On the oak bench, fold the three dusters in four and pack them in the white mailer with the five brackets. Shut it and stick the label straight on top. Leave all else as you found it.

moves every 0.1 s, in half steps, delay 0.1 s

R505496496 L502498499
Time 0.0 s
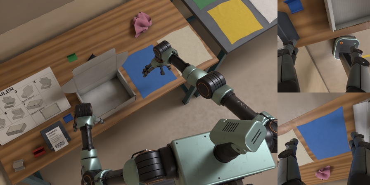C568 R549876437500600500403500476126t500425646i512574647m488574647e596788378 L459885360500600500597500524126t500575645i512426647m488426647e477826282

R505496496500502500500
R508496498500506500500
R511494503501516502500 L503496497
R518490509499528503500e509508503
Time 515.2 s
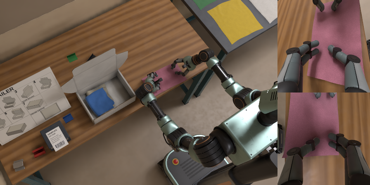C568 R583912457439579498449463578020t500482645i512519646m488519646e664865393 L553912440539568562550541424021t500519645i512481646m488481646e572863337

R503502489 L490502516502500499500
R504502486498498501500t500495502 L491502518503500501500
R502502487499498503500 L491502518503500501500
R502504487499498503500t500494502 L492502520503500501500t500503500
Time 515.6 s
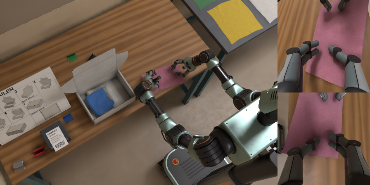C568 R583912455439579498449463578020t500483645i512519646m488519646e664866391 L551912444539567563550541424022t500520646i512481646m488481646e570862341

R501504483497498503500t500494502 L492502521
R499504479497498503500t500493502 L493502523503500501500
R499502479497498505500 L495502523504502501500t500502501
R497502478496498506500t500492502 L495502523504502499500
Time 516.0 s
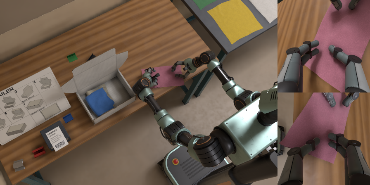C568 R583912452437578496449462577020t500482645i512519646m488519646e665866389 L549912449539566564550543425023t500521645i512481646m488481646e568859345

R496504476496496506500 L496502520504502499500
R494504475494496506500 L500502519
R493504473494496508500 L502502518504502499500
R493504473494496508500 L506502517504502499500
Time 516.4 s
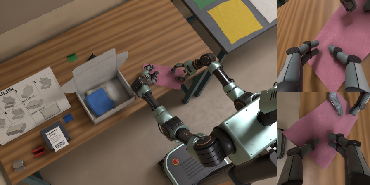C568 R582912448434575493449462577022t500480645i512519646m488519646e666867387 L548911453541564565549544425023t500521645i512481646m488481646e565856349

R491504473493496511500t500494502 L507502515504502499500
R491504471492494513500 L508502512506502498500
R491504471491494511500 L510502511t500502501
R489504474493496511500 L512502511504502499500
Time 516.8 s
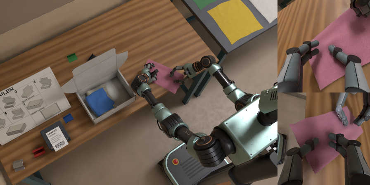C568 R579912443429569487449462578023t500479646i512519646m488519646e667867385 L549911456543562566549545425023t500520645i512481646m488481646e563853352

R487504475491496511500 L513500508504502499500
R487502475492496513500t500496501 L515500506506502498500
R489502478493494511500 L515502506
R489502478495496510500 L514502504503502497500t500502501
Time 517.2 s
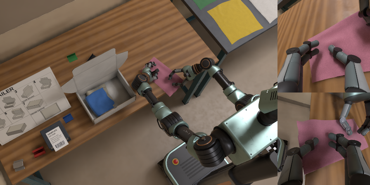C568 R577912438424562481450463578024t500478646i512519646m488519646e667867384 L551911458544559567549547426022t500520646i512481646m488481646e563852354

R490502482493496511500 L513500502503502497500
R491502484493496511500t500497500 L513500502
R492502488494496508500 L513502500502502499500
R494502487496498506500 L511502501504502499500
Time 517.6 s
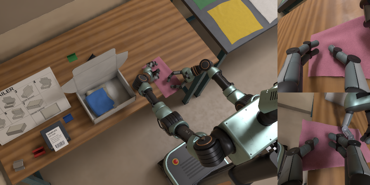C568 R574912435420556476450463578024t500479646i512519646m488519646e667867385 L553911459546557568548548427022t500520646i512481646m488481646e564852354

R496500493t500497501
Rt500498501
Lt500503501
hold
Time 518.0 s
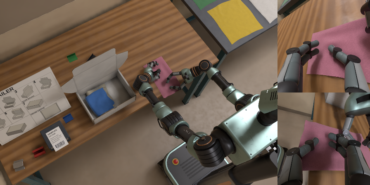C568 R573912433419553474451463579023t500479646i512519646m488519646e667867385 L554912459547556568548548427022t500520646i512481646m488481646e564852354

hold
R501500497 L503500497
R503500497t500498501
R503500495 L504502494
R503502495 L504502492
R503500495 L504502492
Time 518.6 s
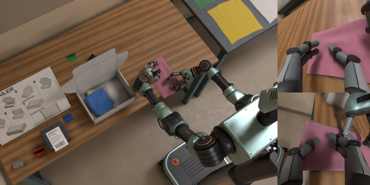C568 R573912433419553474451463579022t500480646i512519646m488519646e667867384 L554912459547556568548548427022t500519646i512481646m488481646e564852354

R504500494 L504502492t500504500
L502502493
hold
Lt500504501
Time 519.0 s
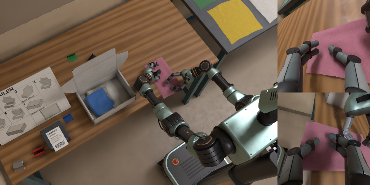C568 R574912432419553474451463579022t500480646i512519646m488519646e667868384 L554912458547556568548549427022t500520645i512481646m488481646e565853353

hold
hold
hold
R504490499501500502500t500491500i500505500m500505500 L502492493t500510501i500494500m500494500
R506480498t500483500i500511500m500511500 L501480491t500517501i500489500m500489500
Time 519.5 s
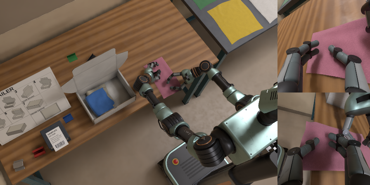C568 R574912432419553474451463579025t500478646i512519646m488520646e668868384 L554911458547556568548548427025t500522645i512480646m488480646e565854352

R510466499503500503500 L499468485501500502500t500517500
R516458499508502504500t500495499 L499458477504498505500t500508500i500494500
R527464498518504505500t500502500 L504462454509498510500t500498499
R534474493527504506500 L510470436516498516500t500495500
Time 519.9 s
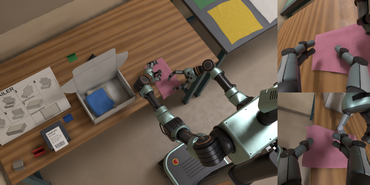C568 R576906433418552477452459578047t500466645i512529646m488530646e669868381 L554905455545556570548551428049t500537646i512470646m488471646e567857348

R537482490532506508500 L516478419519496519500t500495500
R541486489534506508500t500501500 L519484410521496518500
R541492489534506508500 L523490410521496518500
R536496488532506508500 L524496420521498518500
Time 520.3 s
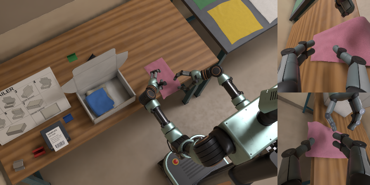C568 R584902431415552493458440567044t500469646i512530646m488530646e677870370 L556901438536552578542565437044t500531646i512470646m488470646e578867328

R536502488533506510500 L526502426523498520500
R537506486533506512500 L527506428525496519500
R537508484532504515500 L529510429525496519500
R534510482531504517500 L530512431525498519500
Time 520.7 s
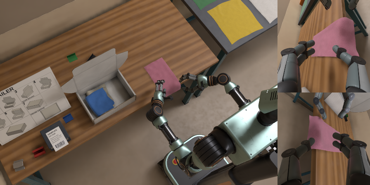C568 R592903429411545508465422552044t500469646i512530646m488530646e685869359 L561901422527543586533580450044t500531646i512470646m488470646e588870308

R532514483531506517500 L528514438525498519500
R529518484531506517500 L526518445527496518500
R524520484531504517500 L524522450527496518500
R522524484529502518500 L521528455525496519500
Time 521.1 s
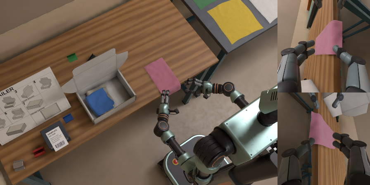C568 R598906426407531519477409534044t500469646i512530646m488530646e693866351 L567905410520529594522592467044t500531646i512470646m488470646e597868293

R520532485529502518500 L517538463525496519500
R515540489529502518500 L514546472525496519500
R505544496526502517500 L508548487525498517500
R494542506521502514500 L501544502520498515500
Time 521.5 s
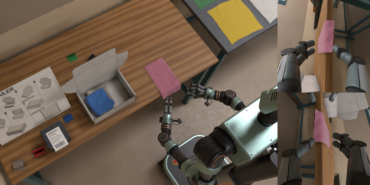C568 R601913423404514525489402515044t500469646i512530646m488530646e696866350 L570913403514514598510598484044t500531646i512470646m488470646e600866287

R489534510516500510500 L497536511514498510500
R489524510510500505500 L498524513508500506500
R493512504505500503500 L499510509
L501502502501500502500
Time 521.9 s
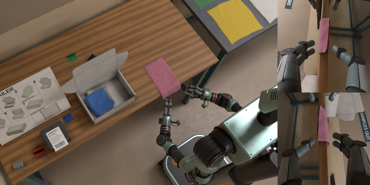C568 R599919425404506527496400505044t500469646i512530646m488530646e692868357 L569919405513506599505600494044t500531646i512470646m488470646e597868294

R501498497
hold
hold
R500500500 L500498500
R496500501 L501498502
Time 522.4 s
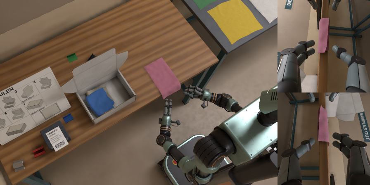C568 R599919425404505527496400505044t500469646i512530646m488530646e692868357 L569919405513506599504600494044t500531646i512470646m488470646e597868294

R492498502 L501500508
R489498504 L500500513
R487500504 L499500515
R485500505 L499500517
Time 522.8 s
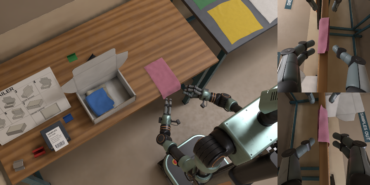C568 R597920426404505527496400505044t500469646i512530646m488530646e690869359 L569920407513506599504600494044t500531646i512470646m488470646e597869296

R483500506498500501500 L499500517
R483500506 L499500517
R484500508 L499498517
R485500507 L499498517502502499500
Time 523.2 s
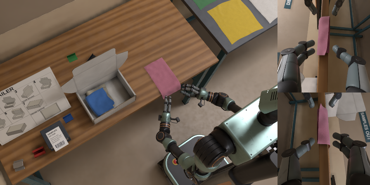C568 R594920427404505527496400506044t500469646i512530646m488530646e688869360 L569920410513506599504600494044t500531646i512470646m488470646e596869299

R485498507 L497500518
R484498508 L497498518
R482498510 L498498520
R482498510 L498498520
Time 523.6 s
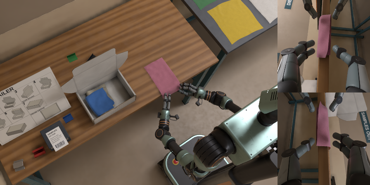C568 R591920429404505527496400506044t500469646i512530646m488530646e685869362 L569920415514505599504600494044t500531646i512470646m488470646e595870303

R486496509 L497496516
R493496504 L499496509
R499490498 L502490499
R504482494 L504482494
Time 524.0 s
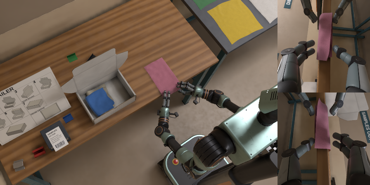C568 R587920431404505527496400506044t500469646i512530646m488530646e682870364 L568920418514505599504600494044t500531646i512470646m488470646e594870306

R506480492 L506480492
R504482494 L504480494
R503482497 L503482497
R501484497 L501484497
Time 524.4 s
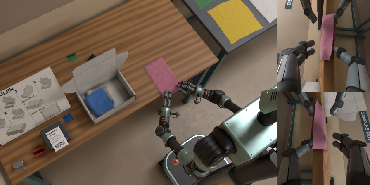C568 R588916430404505527496400506044t500469646i512530646m488530646e684869361 L569916417514505599504600494044t500531646i512470646m488470646e596870303

R501488497 L501490497
L502492499
R502496499
hold
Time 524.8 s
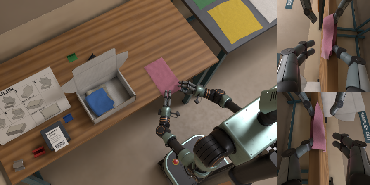C568 R588914430404505527496400506044t500469646i512530646m488530646e684869360 L569914417514505599504600494044t500531646i512470646m488470646e597869302

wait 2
R501500497 L501500497
R501504497 L501504497
R501510497 L501510497501498502500
R501516497 L501516497
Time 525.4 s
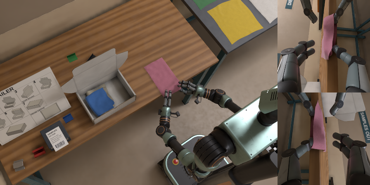C568 R588915430404505527496400506044t500469646i512530646m488530646e684869360 L569915417514505599504600494044t500531646i512470646m488470646e597870302

R500520500 L500520500
R497520503 L497520503
R493514511 L493514511
R489506516 L489506516
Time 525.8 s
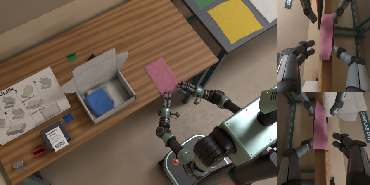C568 R588919430404505527496400506044t500469646i512530646m488530646e683869363 L569919417513505599504600495044t500531646i512470646m488470646e595870304

R489504516 L490504516
R492504513 L493504511
R497506505 L497506505
R500504500 L499504503
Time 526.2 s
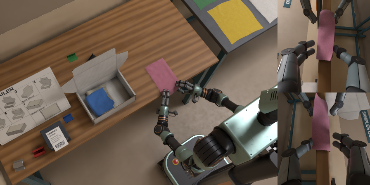C568 R586920433404505527496400506044t500469646i512530646m488530646e681870367 L566920420513505599504600495044t500531646i512470646m488470646e593870308

hold
R500500500
L501500497
hold
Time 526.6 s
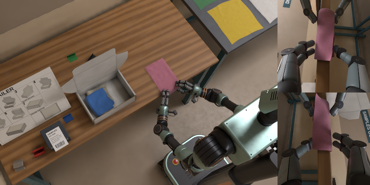C568 R585921434404505527496400506044t500469646i512530646m488530646e680870368 L566921421513505599504600495044t500531646i512470646m488470646e592870309

hold
hold
R501500497 L500500500
hold
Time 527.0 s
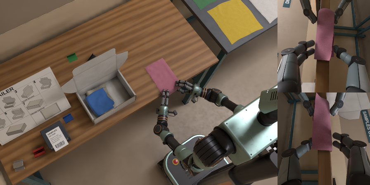C568 R585921434404505527496400506044t500469646i512530646m488530646e680870368 L566921421513505599504600495044t500531646i512470646m488470646e592870309

R501502497 L502502499
R500502500 L501502497
L500502500
R499500503 L499502503
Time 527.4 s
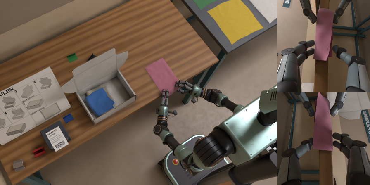C568 R585922434404505527496400506044t500469646i512530646m488530646e680870368 L566922421513505599504600495044t500531646i512470646m488470646e591870309

R499500503 L497502503
R497500505 L497500503
R497500505 L497500503
R499502503 L499502503
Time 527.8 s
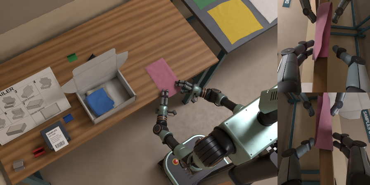C568 R585922434404505527496400506044t500469646i512530646m488530646e679870369 L566922422513505599503600495045t500531646i512470646m488469646e590870311

R500502500 Lm500502501
L500502500
R500500500 Lm500504500
Rm500499500
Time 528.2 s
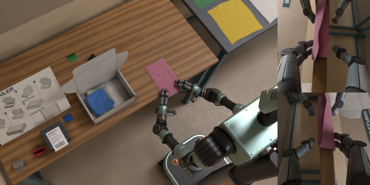C568 R585923435404505527496400506045t500469646i512530646m488531646e679870370 L565923422513505599504600495046t500531646i512469647m488468647e590870311

Lm500505499
hold
Rm500498501 L502500499i500502500m500506499
hold
R500500500 L500500500m500506499
R499500503m500497500 L499502503m500506499
R497500503 L499502503
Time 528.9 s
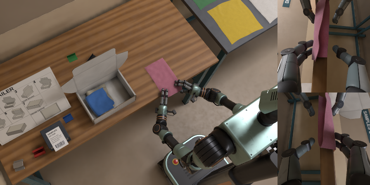C568 R584923435404505527496400506045t500469646i512530646m488531647e679870371 L565923422513505599503600495045t500531646i512470647m488468647e590870312

R497500503i500499501 L497502505m500507499
R497500505m500496499 L497500505i500502500
R497500505 L497500505
R497502505 L497502503m500508498
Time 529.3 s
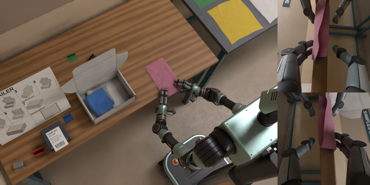C568 R584923436404505527496400506045t500469646i512531647m488531647e678870372 L565923423513504599503600495045t500531646i512470647m488469647e589870313

R497502503m500496499 L497502503
Ri500498499
R500500500m500495499
hold
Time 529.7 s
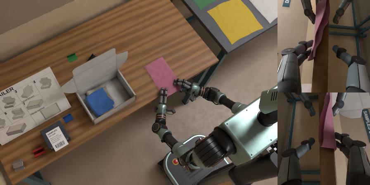C568 R583923437404505527496400506045t500469646i512531647m488531647e677870373 L564923424513504599503600495044t500531646i512470647m488469646e589870313

Rm500495498 Lm500508499
Ri500498499
Rm500495499
Rm500494499 Li500501500
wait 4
Lm500509499
hold
Rm500494500
Ri500498500 Lm500509498
Li500500499
hold
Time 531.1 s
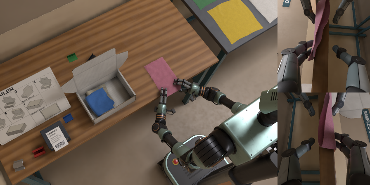C568 R583923437404505527496400506045t500469646i512530646m488530647e678870373 L564923424513504599503600495044t500531646i512470647m488470647e589870313

Rm500494499 Lm500509498
hold
Li500500501
hold
Ri500499500m500493499
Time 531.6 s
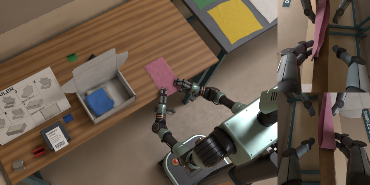C568 R583923437404505527496400506044t500469646i512530646m488530647e678870373 L564922424513504599503600495044t500531646i512470646m488470647e589870313

hold
hold
hold
hold
hold
hold
Rm500493498 Lm500510498
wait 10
R500502500m500493499 L500502500
R499502503
R499502504 L499502503
R499500504
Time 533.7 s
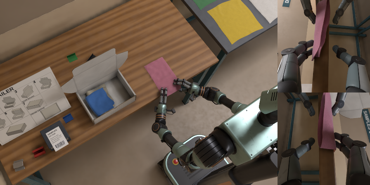C568 R583923437404505527496400506044t500469646i512530647m488530646e677870373 L564922424513504599503600495044t500531646i512470647m488470646e589870313

R497500505 L499502503
R497502503
R499502503i500501500m500494499
hold
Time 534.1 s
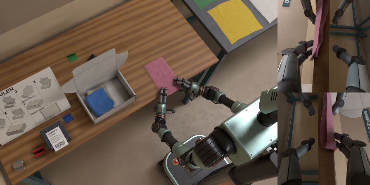C568 R583923438404505527496400506044t500469646i512530647m488530646e677870374 L564922425513504599503600495044t500531646i512470647m488471646e588870314

hold
hold
hold
hold
Lm500508499
hold
Rm500495499
L500502500
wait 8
Lm500507499
hold
hold
Rm500494500 L500502500
hold
hold
Rm500494499
hold
hold
hold
hold
hold
Rm500494498
hold
hold
R498500501 L500502500m500506499
R499500503 Lm500506498
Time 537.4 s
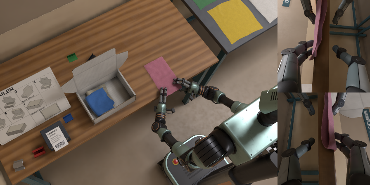C568 R582923438404505527496400506045t500469646i512530647m488530646e677870374 L564922425513505599503600495044t500531646i512470647m488470647e588870314

R499502504 L499502503
R497502505
hold
R499500503 L500500500
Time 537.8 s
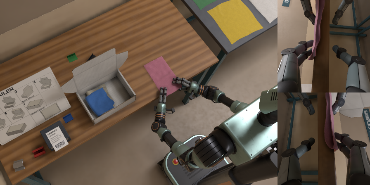C568 R582923439404505527496400506045t500469646i512530647m488530646e676870375 L563922425513505599503600495044t500531646i512470647m488470646e588870314

L500500500m500507499
hold
Rm500495500 Lm500506500
L500502500
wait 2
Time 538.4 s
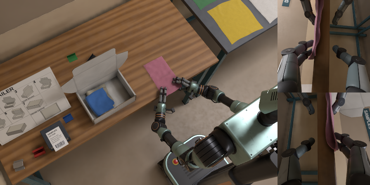C568 R582923439404505527496400506045t500469646i512530647m488530647e676870375 L563922425513505599503600495044t500531646i512470647m488470647e588870315

hold
R499496498 L502498499
R501492497 L501494497
R503488495 L503490497
R506488492 L506488492497500499500
